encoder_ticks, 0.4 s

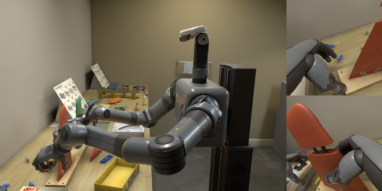R joints 28 36 -30 108 56 -38 65, 631 -8 164, 1 90 -43, 100 1 3, 42, tips 17 18 124, 26 76 124, 6 76 125, -16 88 121. L joints 50 68 -55 108 62 -44 61, 643 156 112, -2 -42 -91, -100 5 0, 69, tips 17 -4 124, 27 -90 125, 6 -90 124, -13 -40 67. Torso joints 595. Base. Camera 363 1148 610, -6 -98 -21, -100 6 2
2370,2459,1712,3277,2680,1612,2792,42,17,18,124,26,76,124,6,76,125,-16,88,121,2616,2820,1418,3277,2759,1542,2745,69,17,-4,124,27,-90,125,6,-90,124,-13,-40,67,595,0,0,2048

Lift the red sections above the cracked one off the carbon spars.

2370,2459,1712,3277,2680,1611,2792,4,21,46,119,25,61,122,6,61,121,-16,94,121,2616,2819,1418,3277,2759,1542,2744,69,17,-4,124,28,-90,125,6,-89,125,-13,-40,67,595,0,0,2048
